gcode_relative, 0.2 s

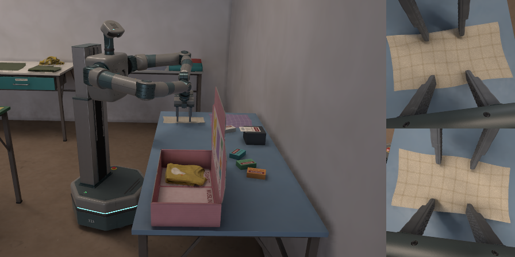R 571 28 24, -11 30 -95, 94 33 0, 71. L 533 131 25, 10 -31 -95, -94 -33 0, 68. Base. Camera 1259 -2016 752, -27 90 -34, 95 30 3

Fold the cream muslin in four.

T1 G91 G1 X0.6 Y0.2 Z-2.6
T2 G91 G1 X0.3 Y-0.2 Z-3.1
